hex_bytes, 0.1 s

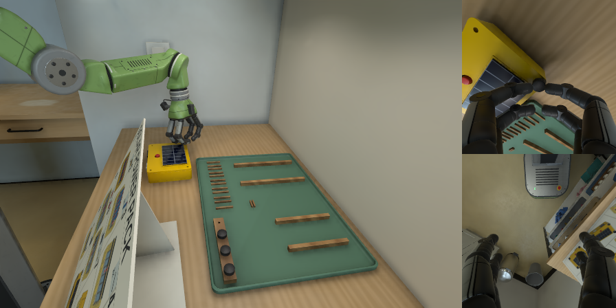R -449 180 54, 0 100 0, 68 0 73, 126, tips 18 -74 147, 18 74 147, -18 74 147, -18 -74 147. L -131 387 762, 13 99 -9, 55 0 83, 15, tips 18 15 129, 18 -16 129, -18 -13 128, -18 12 128. Base. Camera 1237, 2 49 87, 100 -5 0

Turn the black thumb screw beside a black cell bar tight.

8008008008008008000008008008008008008008008008008008008008007E27FF8457F6989FF5800800800800800800800800800800800800800800800
